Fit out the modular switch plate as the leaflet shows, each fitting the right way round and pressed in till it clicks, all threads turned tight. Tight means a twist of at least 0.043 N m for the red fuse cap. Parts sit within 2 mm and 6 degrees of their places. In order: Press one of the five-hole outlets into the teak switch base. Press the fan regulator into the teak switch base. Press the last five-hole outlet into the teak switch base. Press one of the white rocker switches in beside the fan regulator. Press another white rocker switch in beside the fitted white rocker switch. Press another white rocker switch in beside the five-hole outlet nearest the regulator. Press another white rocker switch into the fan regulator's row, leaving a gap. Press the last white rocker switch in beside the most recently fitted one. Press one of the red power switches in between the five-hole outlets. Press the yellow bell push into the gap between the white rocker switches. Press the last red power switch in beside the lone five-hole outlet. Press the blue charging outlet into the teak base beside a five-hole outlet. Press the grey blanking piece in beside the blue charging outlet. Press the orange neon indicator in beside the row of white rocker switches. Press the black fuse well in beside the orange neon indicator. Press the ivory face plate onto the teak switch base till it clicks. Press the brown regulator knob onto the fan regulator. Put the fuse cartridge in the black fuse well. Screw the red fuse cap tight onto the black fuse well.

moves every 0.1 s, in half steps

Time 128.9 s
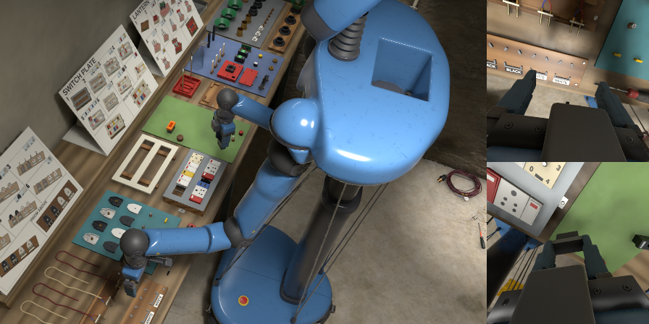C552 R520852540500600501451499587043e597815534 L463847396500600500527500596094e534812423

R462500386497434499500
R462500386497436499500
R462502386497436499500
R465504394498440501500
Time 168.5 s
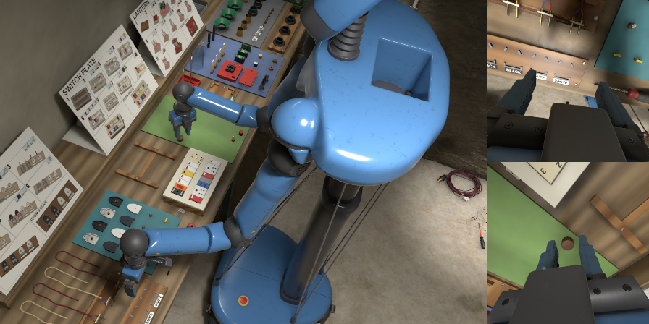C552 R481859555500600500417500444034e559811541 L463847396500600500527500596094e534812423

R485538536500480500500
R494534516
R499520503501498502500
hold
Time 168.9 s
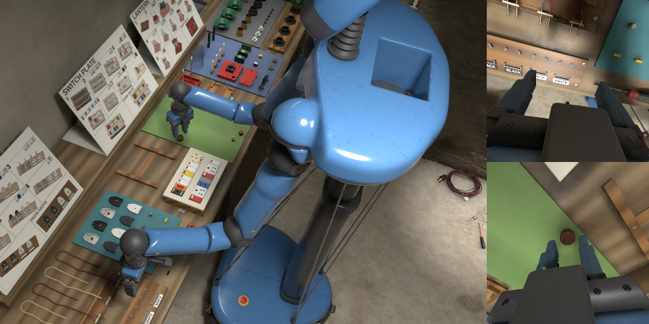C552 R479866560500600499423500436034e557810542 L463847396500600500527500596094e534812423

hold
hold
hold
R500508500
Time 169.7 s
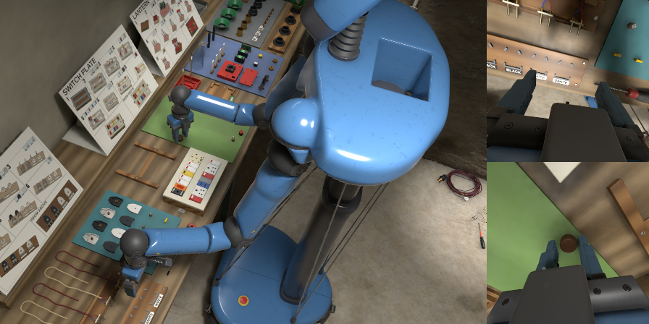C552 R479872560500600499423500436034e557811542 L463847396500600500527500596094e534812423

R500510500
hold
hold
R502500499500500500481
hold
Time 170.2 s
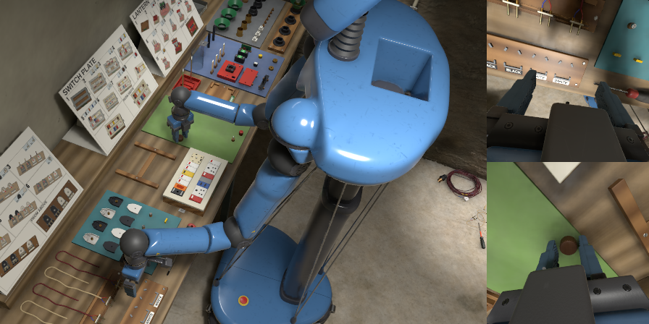C552 R479872560500600499423500436034e557811542 L463847396500600500527500596094e534812423

R500500500
hold
hold
hold
R500496500
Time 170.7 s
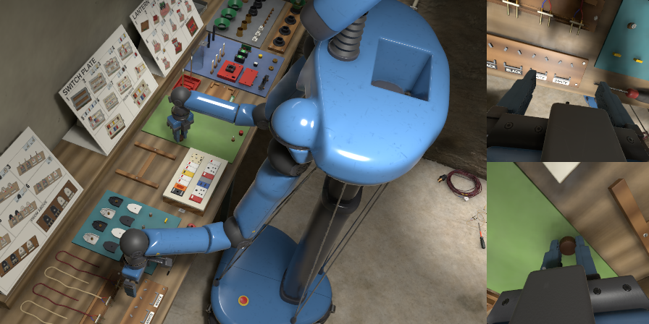C552 R479872560500600499423500436024e557811542 L463847396500600500527500596094e534812423

R500482500
R500466500
R500452500
R504444495
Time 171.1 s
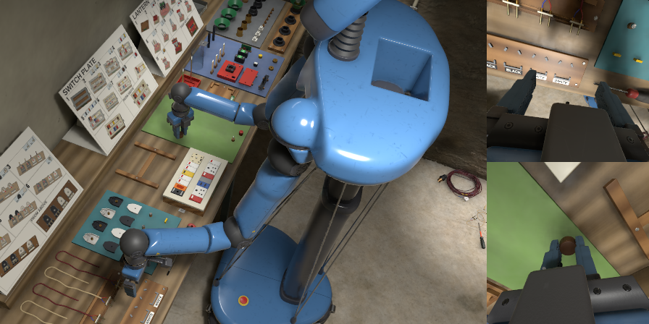C552 R479867560500600499423499436024e557811542 L463847396500600500527500596094e534812423

R515448476502502499500
R531462449502504499500
R548480419500506500500
R557494401500508500500
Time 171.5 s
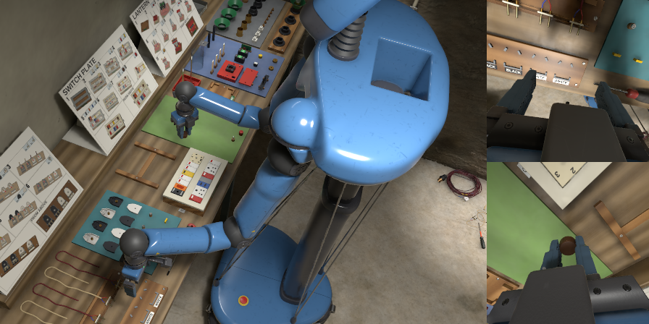C552 R484857552499600501422500438024e564813539 L463847396500600500527500596094e534812423

R559502400499508498500
R554504410499508498500
R538506437
R522508464497502499500
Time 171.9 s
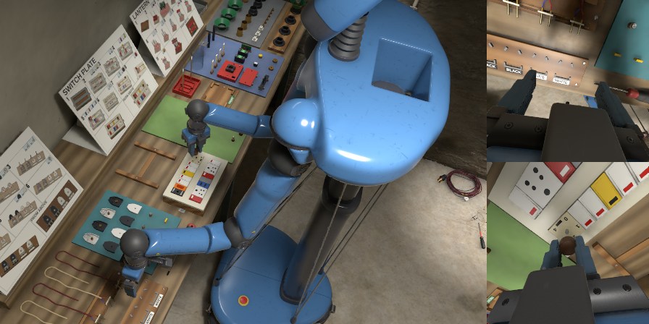C552 R496858530500600501418500443024e575815535 L463847396500600500527500596094e534812423

R509506485497502499500
hold
hold
hold
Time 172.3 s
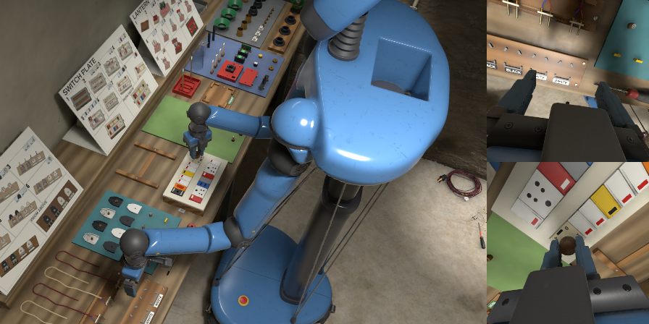C552 R497858529500600500418500443024e576815535 L463847396500600500527500596094e534812423

R502504499
R501508497
R500508500
R500508500
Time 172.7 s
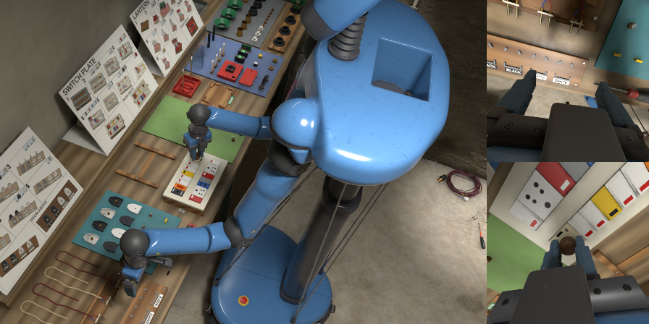C552 R497860528500600500418500443024e576815535 L463847396500600500527500596094e534812423

R500508500
R500508500
R500508500
R500506500
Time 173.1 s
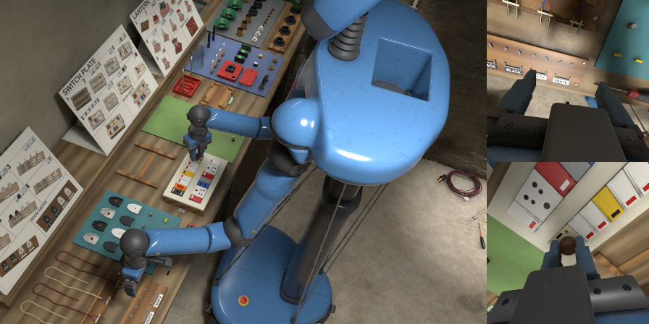C552 R497861528500600500418500443024e576815535 L463847396500600500527500596094e534812423

R500508500
R500512500
R500516500
R500518500
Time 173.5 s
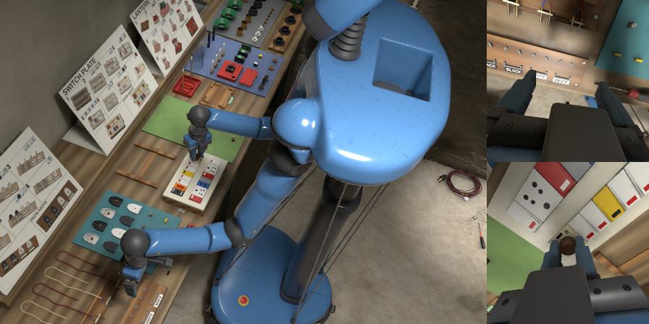C552 R497862528500600500418500443024e576815535 L463847396500600500527500596094e535812423

R500520500
R500524500
R497500499
R500498500
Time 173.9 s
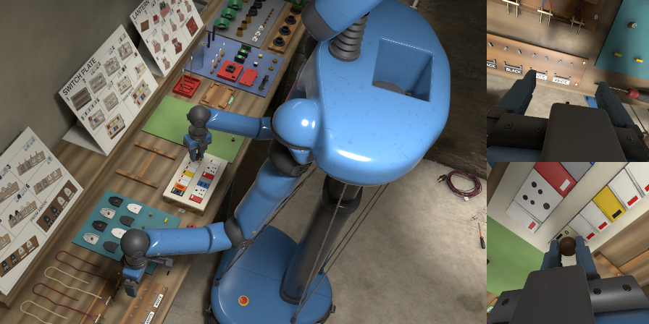C552 R497862529500600500418500443025e576815535 L463847396500600500527500596094e535812423

hold
hold
hold
hold
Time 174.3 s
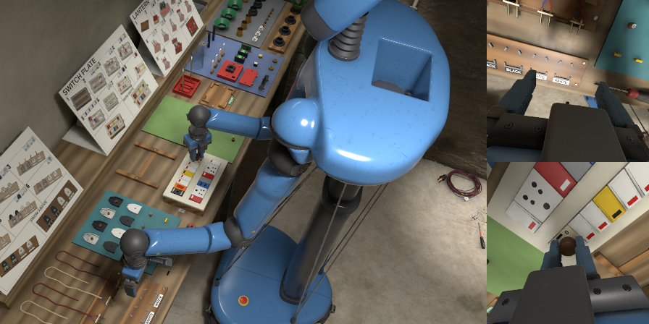C552 R498862529500600500418500443025e576815535 L463847396500600500527500596094e534812423

R499498498500500500510
R499498498500500500506
hold
hold
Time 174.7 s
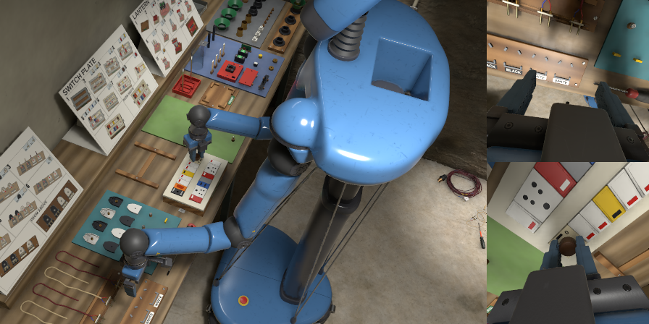C552 R497862528500600500418500443031e576815535 L463847396500600500527500596094e534812423

hold
hold
hold
R503486501
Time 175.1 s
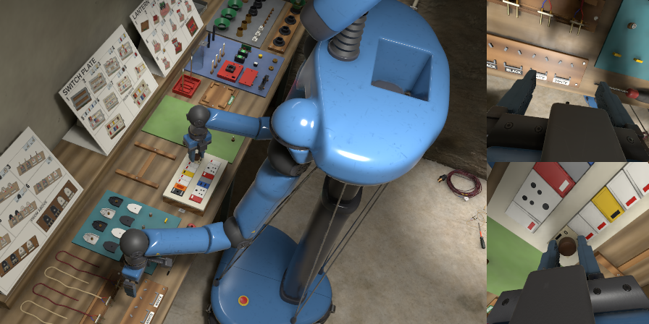C552 R497861528500600500418500443031e576815535 L463847396500600500527500596094e534812423

R504470502
R518468517500498500500
R537478538
R561490561500496500500
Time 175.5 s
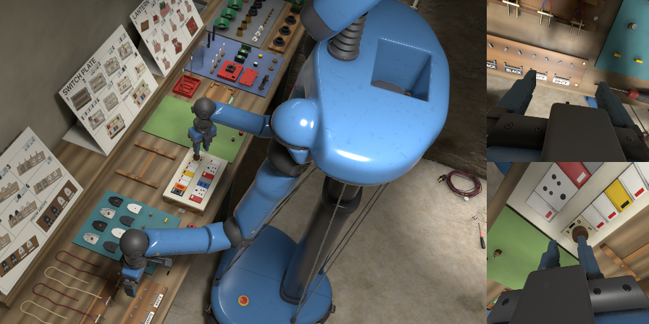C552 R503856534499600500418499442031e580815535 L463847396500600500527500596094e534812423

R580496579502494499500
R588500588502494499500
R588502588500494500500
R585506583500494500500
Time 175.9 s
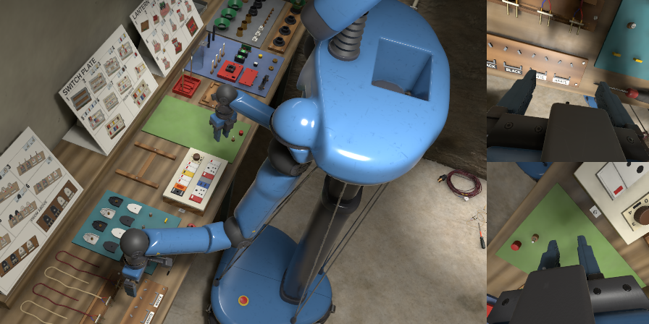C552 R522856553499600499421499439031e596815534 L463847396500600500527500596094e534812423

R578512576502494499500
R558528556502494499500
R533544533
R516542518
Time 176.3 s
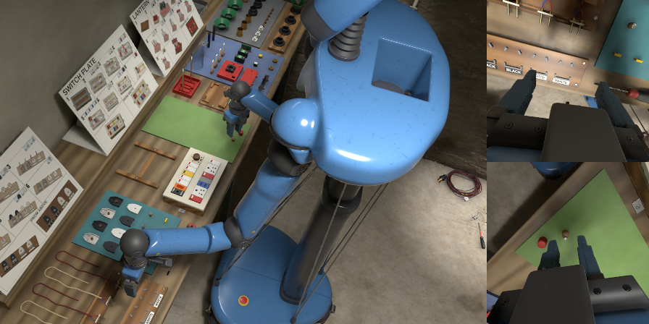C552 R533863563499600499423499436031e603814527 L463847396500600500527500596094e534812423

R504526507
R501512502
R500504500
hold
hold
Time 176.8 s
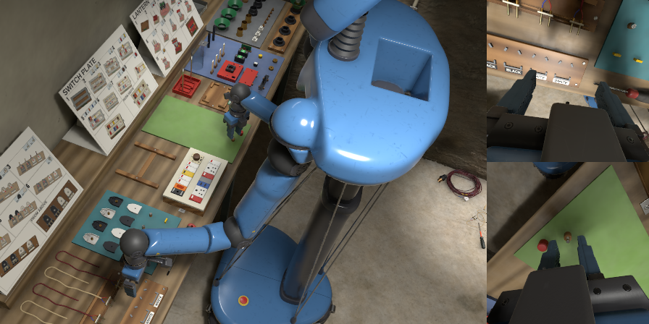C552 R533865564500600500423500436031e603814527 L463847396500600500527500596094e534812423

R500502500
R500506500
R500512500
R502516499
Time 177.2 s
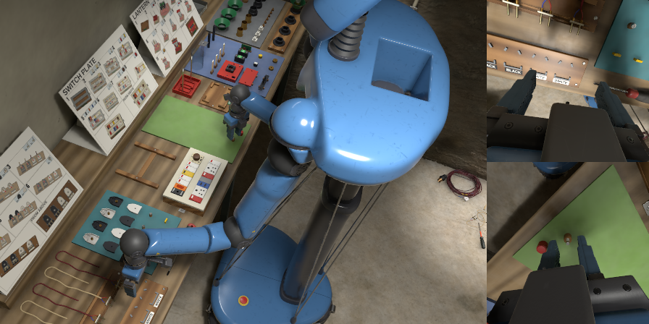C552 R533867564500600500423500436031e603814527 L463847396500600500527500596094e534812423

R500514500
R500510500
hold
hold
hold
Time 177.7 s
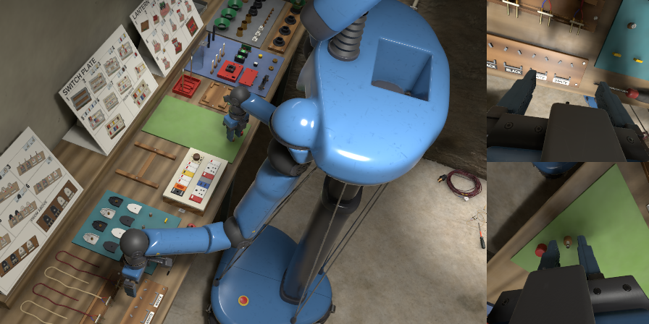C552 R533869564500600500423500436031e604814527 L463847396500600500527500596094e534812423

R500500500502500499497
hold
hold
hold
hold
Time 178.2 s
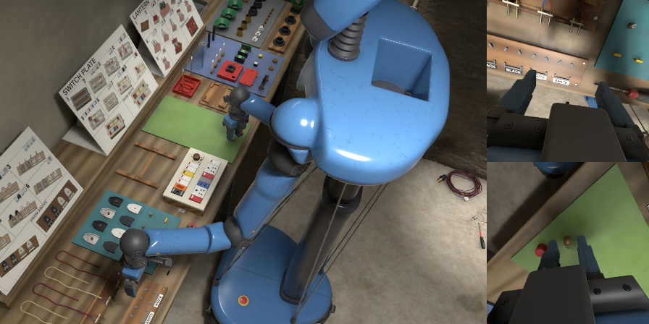C552 R533869564500600500423500436031e604814527 L463847396500600500527500596094e534812423

hold
R501498502500500500497
hold
R500500500498500501497
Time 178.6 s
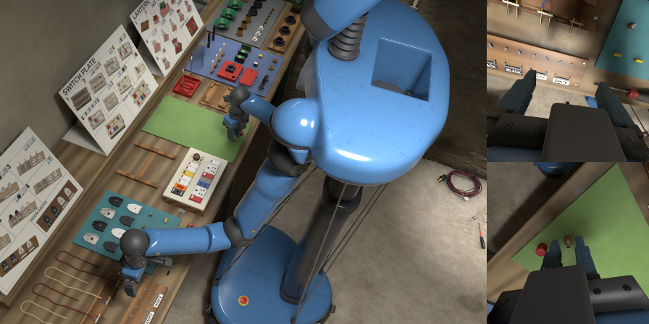C552 R533869564500600500423500436024e604814527 L463847396500600500527500596094e534812423

hold
R502500499500500500497
hold
R500500500500500500497
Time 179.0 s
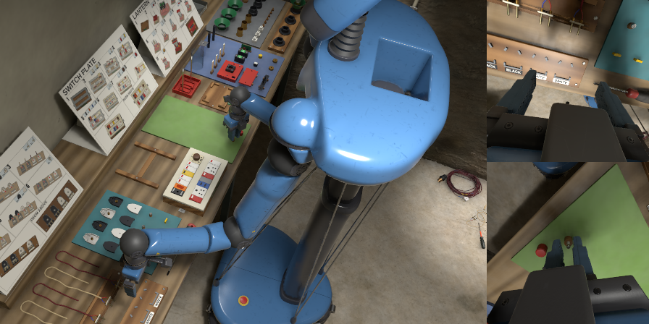C552 R533869564500600500423500436018e604814527 L463847396500600500527500596094e534812423

hold
R500498500500500500497
hold
R500500500500500500497
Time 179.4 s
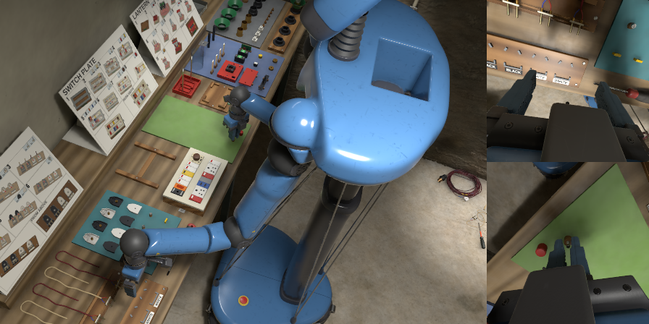C552 R533869564500600500423500436012e604814527 L463847396500600500527500596094e534812423

hold
R500500500500500500497
hold
hold
hold
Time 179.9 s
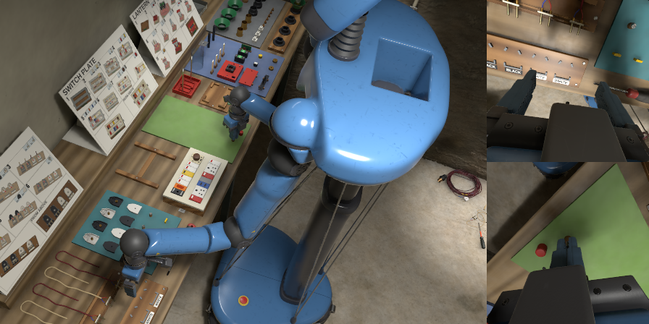C552 R533869564500600500423500436005e604814527 L463847396500600500527500596094e534812423

R500494500
R500484500
R500474500
R500466500
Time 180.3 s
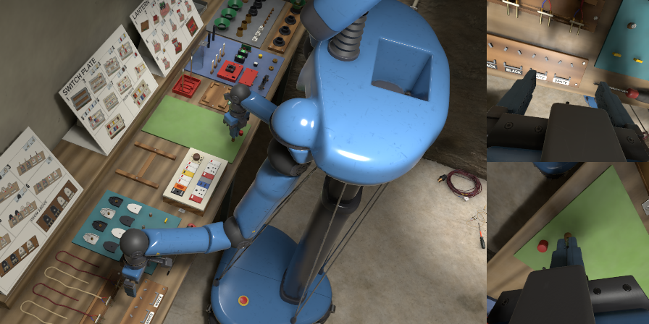C552 R533865564500600500423500436005e604814527 L463847396500600500527500596094e534812423

R491448487500498500500
R477426465500496500500
R458434439500494500500
R442468414500492500500
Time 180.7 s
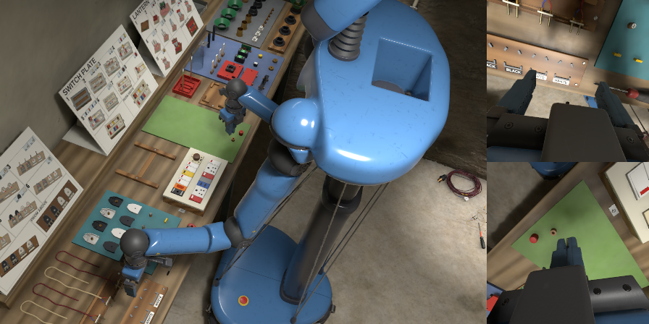C552 R526852554499600501425500433005e601815531 L463847396500600500527500596094e534812423

R435492399500490500500
R433500396499490498500
R431500394497490499500
R431500394498490501500
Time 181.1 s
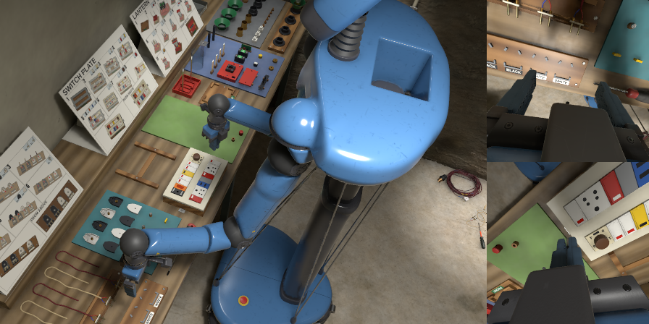C552 R512851531500600501431501428005e590816536 L463847396500600500527500596094e534812423

R430502395498490501500
R430502395498490501500
R431500394498490501500
R433500396498490501500
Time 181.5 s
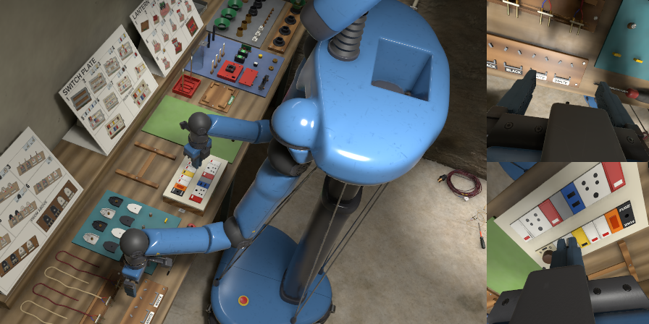C552 R497852508500600501436501423005e573815532 L463847396500600500527500596094e534812423

R433502400498490501500
R437508407498490501500
R451516424497492499500
R468526451
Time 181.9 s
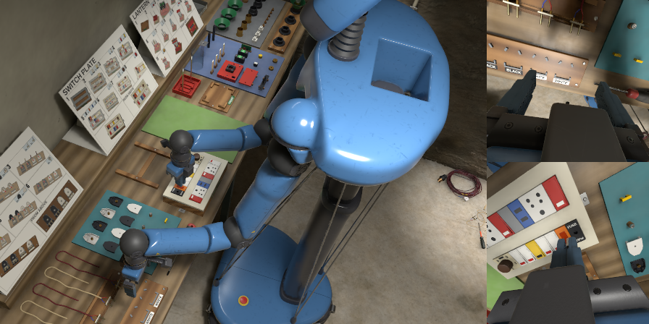C552 R485854490500600500441500419005e558810523 L463847396500600500527500596094e535812423

R484524475498498501500
R495512492
hold
hold
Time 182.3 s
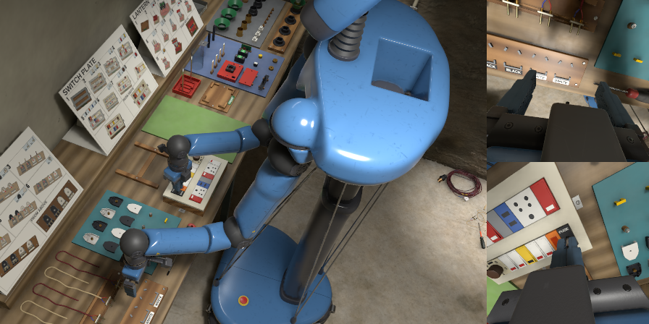C552 R484857488500600500442500419005e556809521 L463847396500600500527500596094e534812423

hold
R500502500
hold
R501504502
R501508502
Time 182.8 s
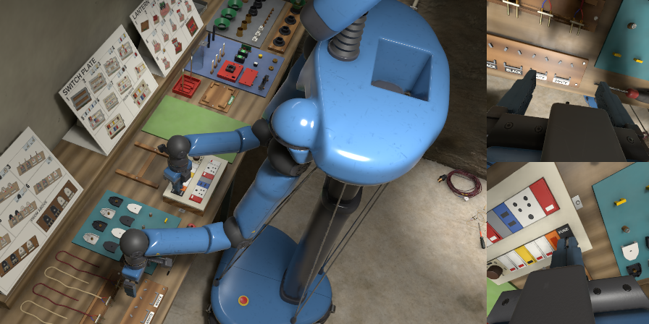C552 R483857489500600500442500419005e556809521 L463847396500600500527500596094e534812423

R501510502
R500508500
R500508500
R500508500
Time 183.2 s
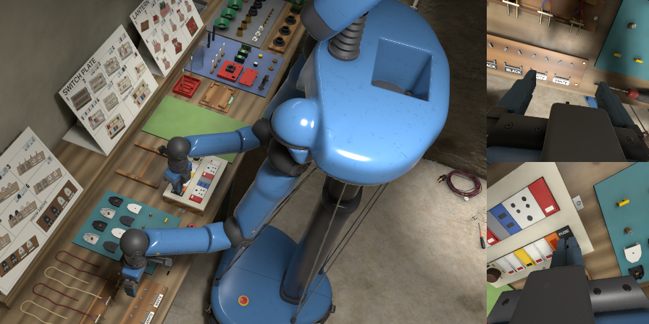C552 R483859489500600500442500419005e556809522 L463847396500600500527500596094e534812423

R500508500
R500508500
R500508500
R501510502
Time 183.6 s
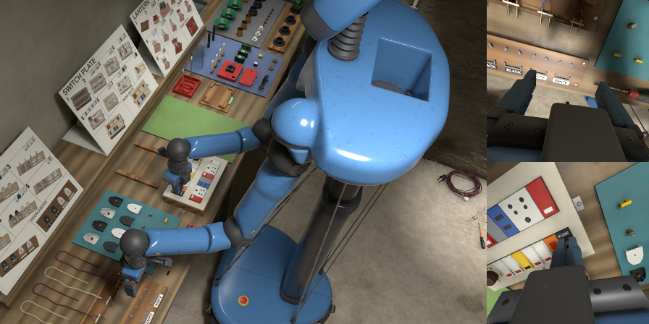C552 R483861489500600500442500419005e556809522 L463847396500600500527500596094e534812423

R501508502
R500506500
hold
R500500500
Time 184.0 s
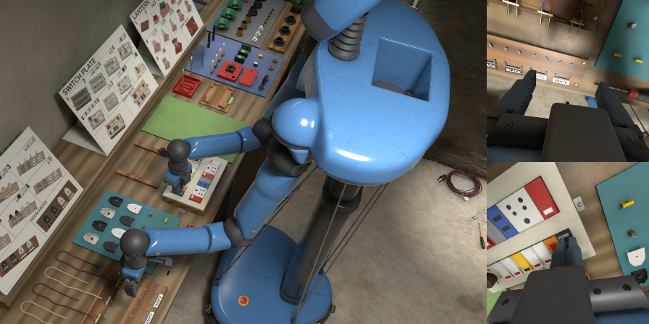C552 R483862489500600500442500419005e556809522 L463847396500600500527500596094e534812423

hold
hold
hold
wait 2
R500500500500500500521
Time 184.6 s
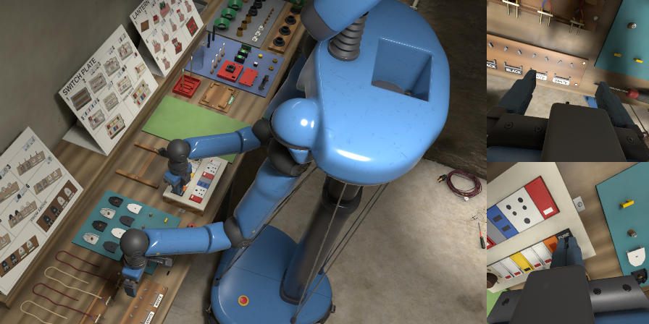C552 R483862489500600500442500419005e556809522 L463847396500600500527500596094e534812423

hold
hold
hold
hold
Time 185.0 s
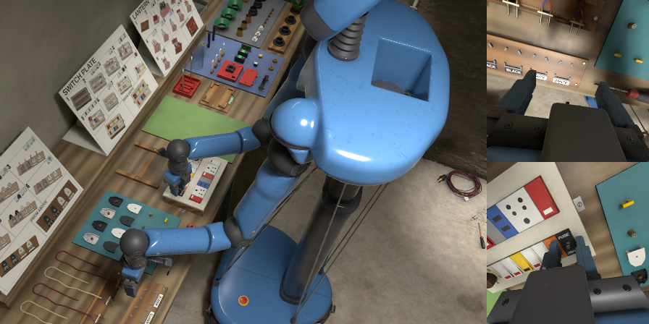C552 R483862489500600500442500419026e556809522 L463847396500600500527500596094e534812423

hold
hold
R502488499
R502470499
R510466515500502500500
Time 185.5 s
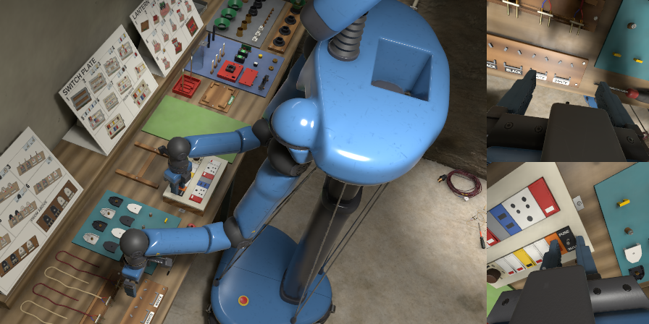C552 R484858489499600500442500419026e556809522 L463847396500600500527500596094e534812423

R525474539500506500500
R544486564500512500500
R561496587500516500500
R569500599502518499500
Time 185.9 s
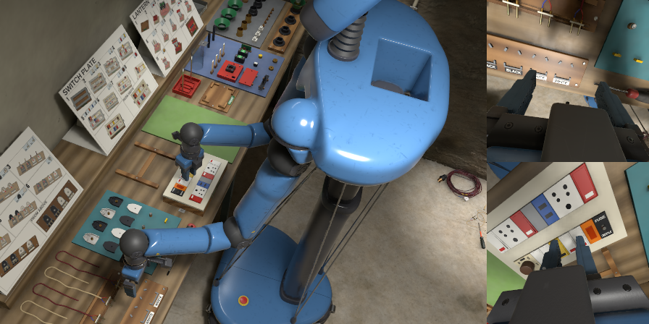C552 R494856505499600500434499425026e567813528 L463847396500600500527500596094e534812423

R570500600502518499500
R570500600502518499500
R570502600502518499500
R567502600500516500500
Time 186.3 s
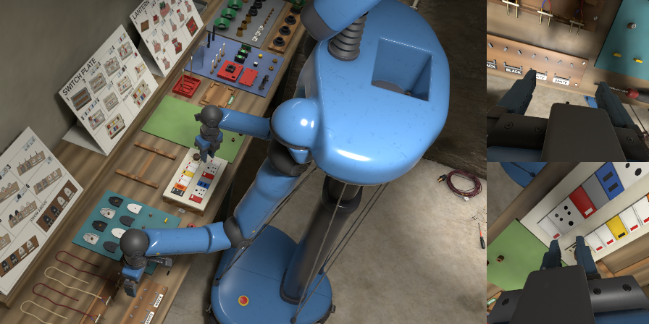C552 R508856524499600500426500433026e585816535 L463847396500600500527500596094e534812423

R567502600500518500500
R568500601502518499500
R571500602502518499500
R570502600502518499500
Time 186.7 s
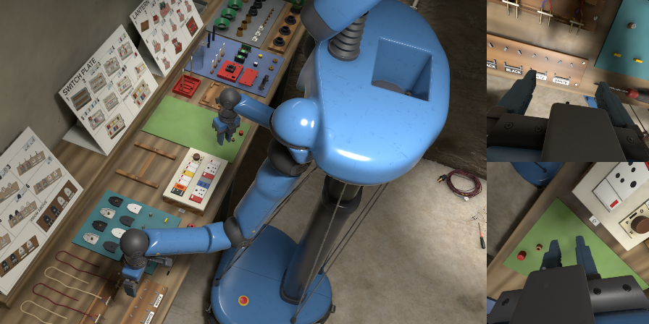C552 R525856549499600499416499445026e600815533 L463847396500600500527500596094e534812423

R568502601503518498500
R566504598503516498500
R562510591502516499500
R548528571503512501500
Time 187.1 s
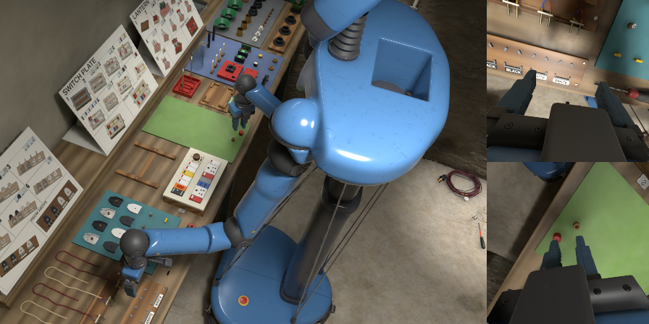C552 R538857569499600499410499456026e603814525 L463847396500600500527500596094e534812423

R531552544502508499500
R515554523
R504536509
R501518502503500501500
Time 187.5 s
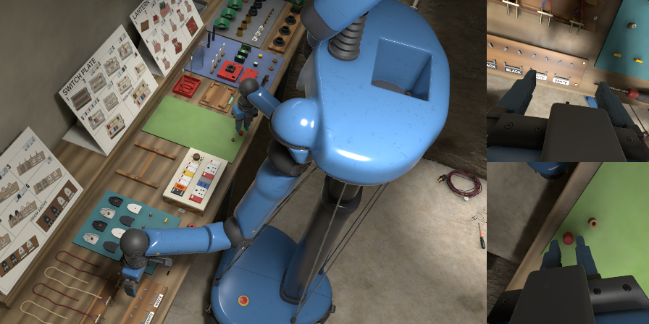C552 R541867573500600500409500458026e603813522 L463847396500600500527500596094e534812423

hold
hold
R500500500
R498502501
R498506501
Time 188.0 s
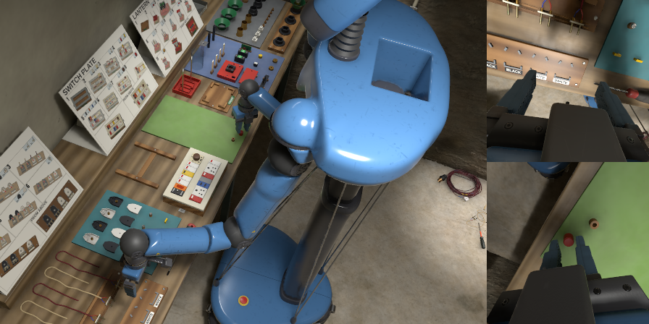C552 R541867573500600500409500458026e603813522 L463847396500600500527500596094e534812423

R498516501
R500524500
R500518500
R500510500
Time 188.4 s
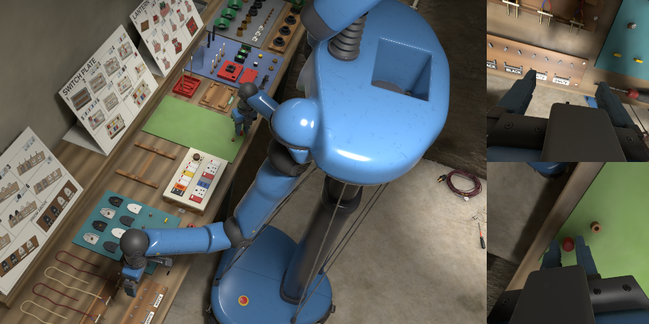C552 R541871573500600500409500458026e603813522 L463847396500600500527500596094e534812423

hold
hold
hold
R502500499500500500497
hold
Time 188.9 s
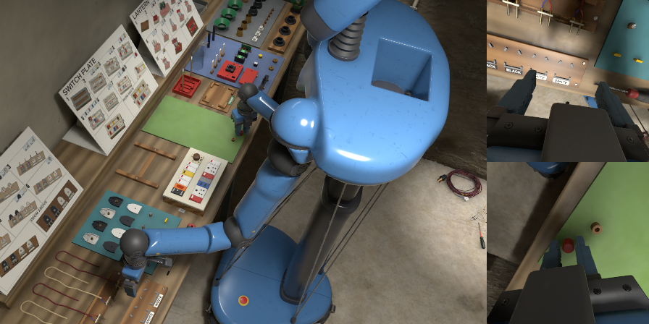C552 R541872573499600500409500458025e603813522 L463847396500600500527500596094e534812423

hold
R500498500500500500497
hold
R500500500500500500497
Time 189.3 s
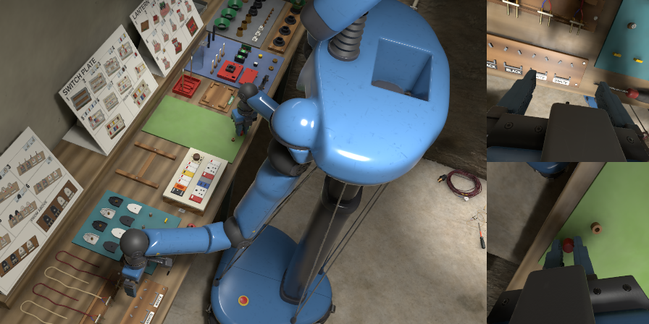C552 R541872573499600500409500458017e603813522 L463847396500600500527500596094e534812423

hold
R500500500500500500497
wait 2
R500488500
R500468500
